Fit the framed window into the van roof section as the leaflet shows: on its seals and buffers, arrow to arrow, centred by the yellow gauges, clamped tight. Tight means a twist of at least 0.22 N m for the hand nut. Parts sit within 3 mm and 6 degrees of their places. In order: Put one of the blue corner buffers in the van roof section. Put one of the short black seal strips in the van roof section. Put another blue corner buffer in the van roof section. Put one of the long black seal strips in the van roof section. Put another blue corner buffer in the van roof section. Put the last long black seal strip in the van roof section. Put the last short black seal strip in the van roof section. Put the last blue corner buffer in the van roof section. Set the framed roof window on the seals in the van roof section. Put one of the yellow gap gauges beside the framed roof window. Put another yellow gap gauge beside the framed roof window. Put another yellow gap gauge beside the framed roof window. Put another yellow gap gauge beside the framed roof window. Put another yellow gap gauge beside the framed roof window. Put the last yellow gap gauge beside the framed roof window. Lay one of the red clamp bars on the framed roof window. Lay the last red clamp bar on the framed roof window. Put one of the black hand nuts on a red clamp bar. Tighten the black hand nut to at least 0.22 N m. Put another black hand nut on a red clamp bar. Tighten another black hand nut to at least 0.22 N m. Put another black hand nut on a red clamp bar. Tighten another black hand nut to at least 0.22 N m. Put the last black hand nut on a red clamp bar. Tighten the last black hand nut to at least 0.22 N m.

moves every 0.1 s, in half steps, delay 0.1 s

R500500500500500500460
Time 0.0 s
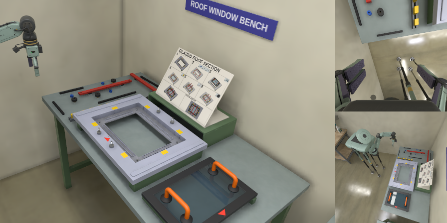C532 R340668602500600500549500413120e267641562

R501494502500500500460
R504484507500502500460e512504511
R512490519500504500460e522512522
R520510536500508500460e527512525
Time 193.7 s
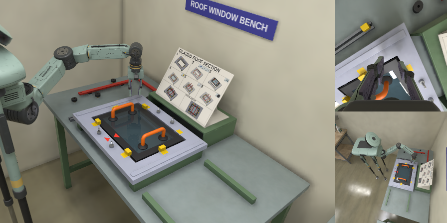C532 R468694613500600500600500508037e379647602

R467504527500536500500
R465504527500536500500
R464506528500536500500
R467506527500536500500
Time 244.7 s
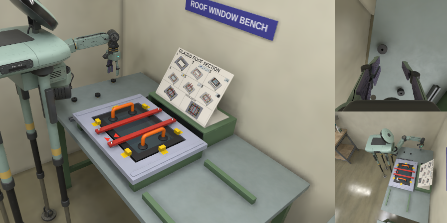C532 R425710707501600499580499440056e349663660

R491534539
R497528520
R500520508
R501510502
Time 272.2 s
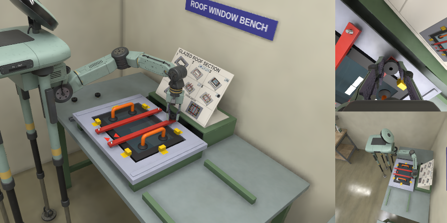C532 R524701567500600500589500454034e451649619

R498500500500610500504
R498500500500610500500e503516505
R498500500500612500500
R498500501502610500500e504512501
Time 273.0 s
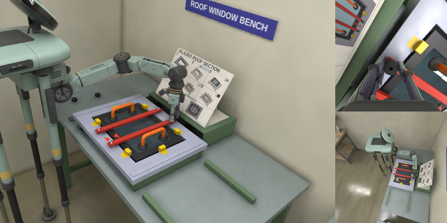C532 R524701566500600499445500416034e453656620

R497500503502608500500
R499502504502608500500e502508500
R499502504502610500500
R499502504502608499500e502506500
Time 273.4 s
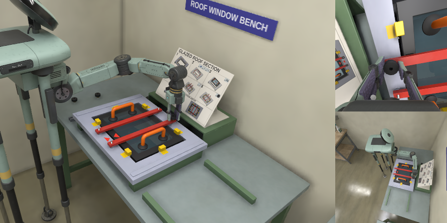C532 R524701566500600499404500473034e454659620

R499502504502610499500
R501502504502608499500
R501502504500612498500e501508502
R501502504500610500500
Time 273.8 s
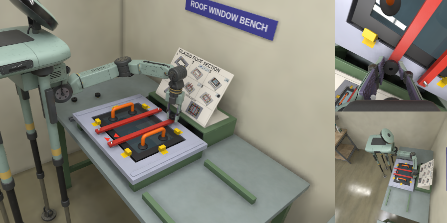C532 R524701566500600500415500553034e454661620

R501502504500610500500e500504502
R501502502500610500500
R501502502500610500500e498486500
R501502502500612500500e496480501
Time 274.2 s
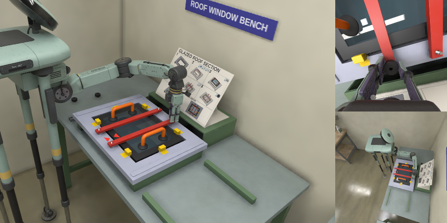C532 R524701567500600500493500600034e454660620

R501502502500608500500
R501502502500600500500e500506502
R502502500500562500500
hold
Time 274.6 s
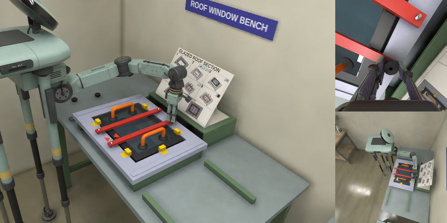C532 R524701567500600500550500587034e454660620

R502500500500504500500
hold
hold
R502500500500454498510
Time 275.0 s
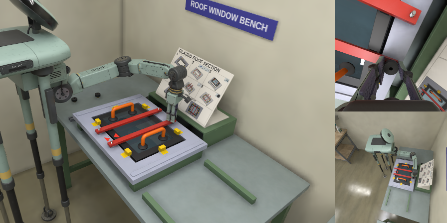C532 R524701567500600500547500588034e454660620

R502500500500408498500e498492501
R502502500500392500500
R500500500500392500500e496490501
R498500500500394500500
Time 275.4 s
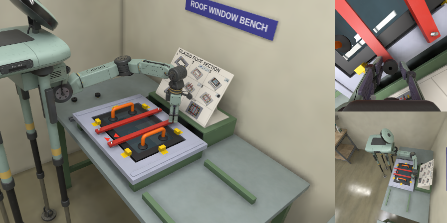C532 R524701567500600500479500598044e454659620

R500498500500392500500e496486499
R500500500498392500500
R500500500500394500500e496488501
R500500500500394500500
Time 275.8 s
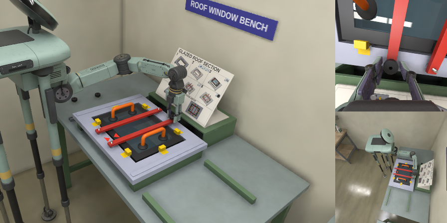C532 R524701567500600500415500552044e453656620

R500500498500392500500e497484497
R500500500500394500500
R500498500500394500500e494486501
R500500500498392500500
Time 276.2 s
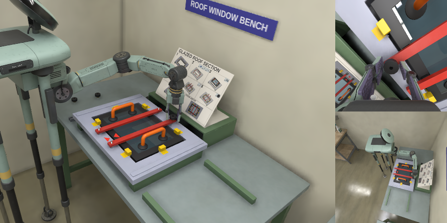C532 R524701567500600500407500464044e452653620

R500500500500392500500e494484499
R500500500500392500500
R500500500500394500500e494484499
R500500500500394500500
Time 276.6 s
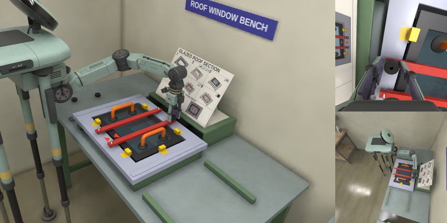C532 R524701567500600500453500412044e451650620

R500500500500392500500e495482497
R500500500500394500500
R500500500500392500500
R500500500500392498500e500500502
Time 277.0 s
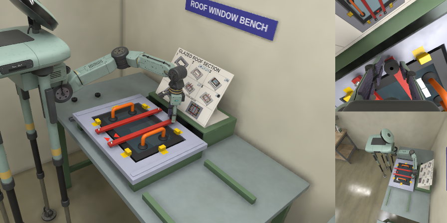C532 R524701567500600500542500409044e451647619

R500500500500392498500
R500500500498394500500
R500500500498392500500e500502500
R500500500500394500500
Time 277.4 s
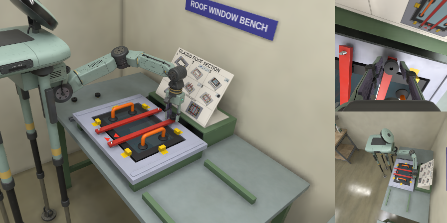C532 R524701567500600500591500458044e451647619

R500500500500392500500
R500498500500394500500
R500500500500410500485e495482497
R500500500500484500500
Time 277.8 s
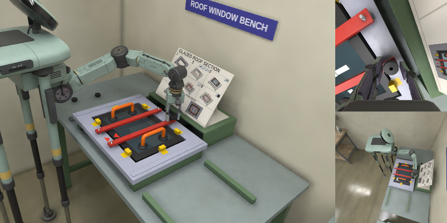C532 R524701567500600500594500534043e450645618

R500500500500564500500
R500502500500600500500e502518507
R500502500500606500500
R500502500500606500500e505518503
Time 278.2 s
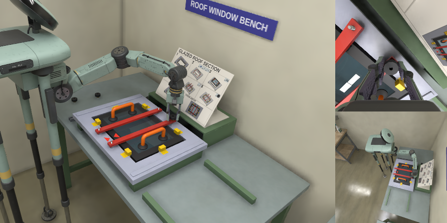C532 R524701567500600500596500473034e451648619

R498502500500608500493
R498502500500606500504e503516505
R498502500500608500500
R498502501500608500500e503516505
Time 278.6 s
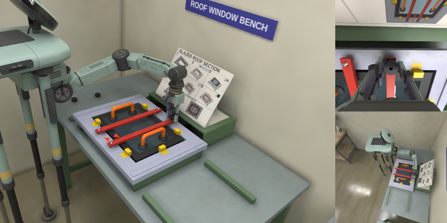C532 R524701567500600500546500411034e452652620

R498502501502606500500
R498502501502608500500e504512501
R498502501502608500500
R498502501502606500500e504514501
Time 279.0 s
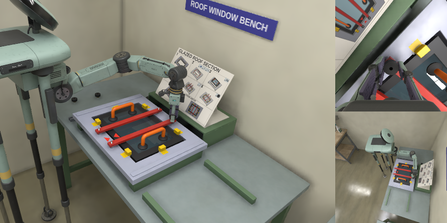C532 R524701566500600500467500406034e453655620

R497502503502606500500
R497502503502608500500e502508500
R499502504502606500500
R499502504502606499500e501508502
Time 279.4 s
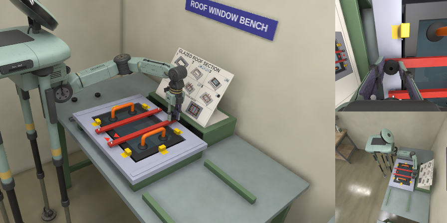C532 R524701566500600499405500468034e453658620

R499502504502606499500
R499502504502606499500e499508504
R499502504502606499500
R501502504500608498500e501510502
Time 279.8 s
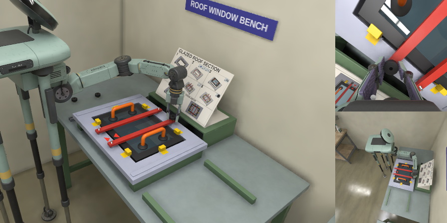C532 R524701566500600500411500545034e454660620

R500500500500492500500
hold
hold
hold
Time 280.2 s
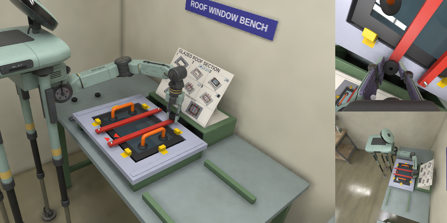C532 R524701566500600500406500534034e454660620

hold
R500500500500510500500
R500500500500522500500e498496501
R500500500500520500500
hold
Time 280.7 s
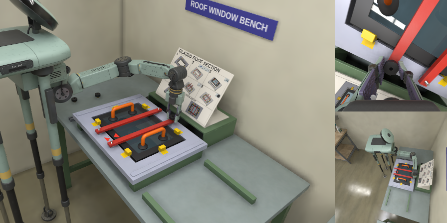C532 R524701566500600500409500541034e454660620

hold
R500500500500502500515
hold
hold
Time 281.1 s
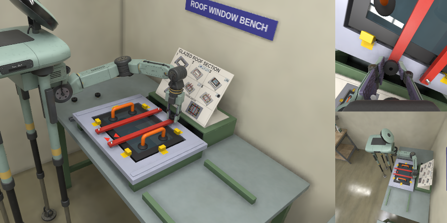C532 R524701566500600500410500543036e454660620

R500500500500502500500
hold
hold
R500498500
R500488500
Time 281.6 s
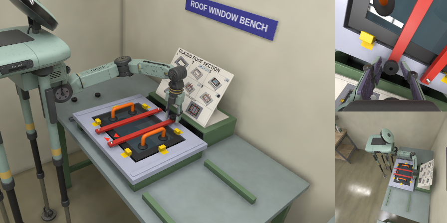C532 R524701566500600500410500544049e454660620

R500472502
R493456504500496500500
R483446512500492500500
R462454532500484500500e464462537
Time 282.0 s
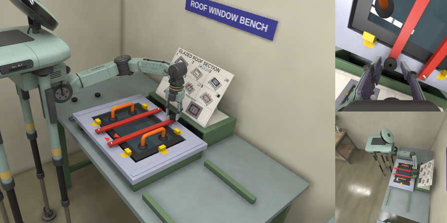C532 R522693567500600500409500541049e453656620

R439470549500474500500e442450560
R428482559500466500500e434466571
R429488565500464502507e434484571
R432492568500464502500e433490566
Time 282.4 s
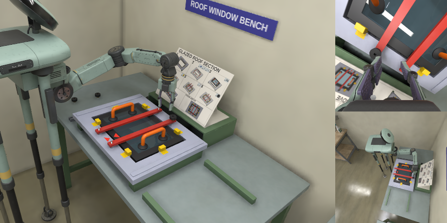C532 R508688580501600500402501519050e439649635

R438492570500464502500e433492558
R443494573500464502500e432494552
R449494574500464502500e433496548
R455496578500464502500e434496542
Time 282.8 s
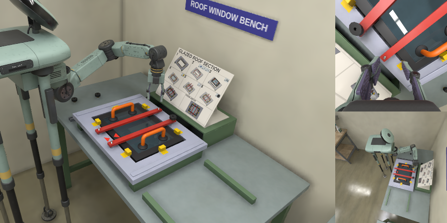C532 R495686595501600500400501491056e424647647

R461496577500464502500e436498536
R466498582500464502500e439500531
R472500582500466502500e444500526
R479502588500464502500e447500522
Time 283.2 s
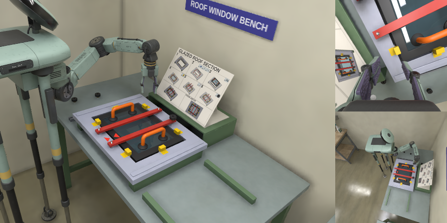C532 R488685610500600500405500468056e410647654

R483502588501464502500
R489508588502464500500
R495518589500464500500
R500538586500468500500e472516514
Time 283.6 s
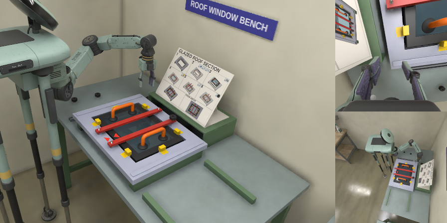C532 R485687630500600500417500444056e401649658

R503558581502470500500e478522513
R507566576502472500500e487530513
R510568570500474500500e491534512
R510564562500478498500e496530509
